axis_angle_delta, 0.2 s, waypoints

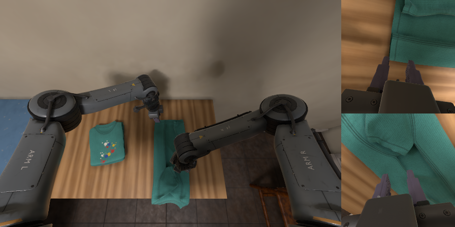R 262 -42 91, -1 6 -100, 49 87 5, 34. L 518 76 92, -7 -9 -99, -100 0 7, 34. Base. Head 0 66. Camera 220 0 816, 41 0 -91, 0 -100 0

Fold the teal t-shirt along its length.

right position: 3.4 -0.9 0.9; rotation: 0.13 0.00 -0.99 7.6
left position: 0.0 0.0 0.0
base: 0.0 0.0 0.0
